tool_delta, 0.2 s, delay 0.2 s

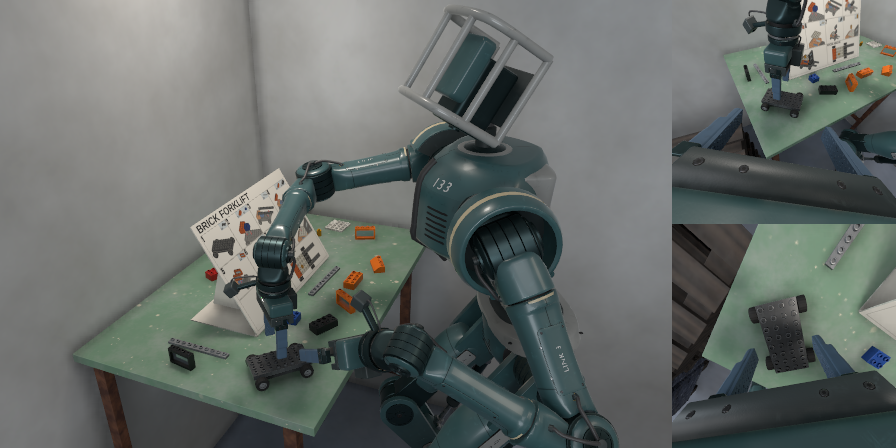R -146 721 960, -4 100 -2, -38 0 92, 76. L -19 631 814, -55 49 68, 83 20 52, 110. Base. Camera 802, -1 43 90, 100 3 0

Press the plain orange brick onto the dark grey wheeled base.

R500500500500500500500 L500500500 B499504494
